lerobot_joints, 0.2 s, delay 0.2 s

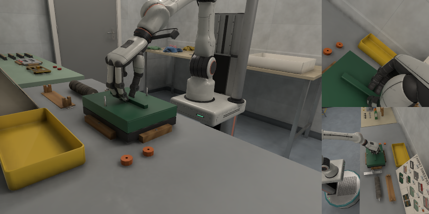R joints -11 -2 115 -23 36 10, 608 95 917, 0 -2 -100, 100 0 0, 12, tips 21 49 177, 34 82 178, 10 82 178, -15 60 80, -31 59 73. Torso joints 362. Camera 1016 686 1145, -65 -67 -35, -73 68 4
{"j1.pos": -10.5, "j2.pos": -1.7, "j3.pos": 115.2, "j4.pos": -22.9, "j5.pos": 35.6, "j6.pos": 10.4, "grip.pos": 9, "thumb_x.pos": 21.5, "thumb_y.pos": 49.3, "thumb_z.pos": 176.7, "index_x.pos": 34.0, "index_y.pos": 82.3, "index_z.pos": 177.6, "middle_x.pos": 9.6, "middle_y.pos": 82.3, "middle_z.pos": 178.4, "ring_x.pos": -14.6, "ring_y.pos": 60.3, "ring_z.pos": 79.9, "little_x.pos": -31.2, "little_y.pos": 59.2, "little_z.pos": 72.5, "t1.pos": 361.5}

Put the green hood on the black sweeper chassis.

{"j1.pos": -10.5, "j2.pos": -1.5, "j3.pos": 115.5, "j4.pos": -23.0, "j5.pos": 34.9, "j6.pos": 11.0, "grip.pos": 11, "thumb_x.pos": 21.6, "thumb_y.pos": 47.5, "thumb_z.pos": 176.9, "index_x.pos": 34.1, "index_y.pos": 84.6, "index_z.pos": 177.9, "middle_x.pos": 9.5, "middle_y.pos": 84.6, "middle_z.pos": 178.5, "ring_x.pos": -14.9, "ring_y.pos": 60.7, "ring_z.pos": 79.5, "little_x.pos": -30.5, "little_y.pos": 59.1, "little_z.pos": 72.5, "t1.pos": 361.5}
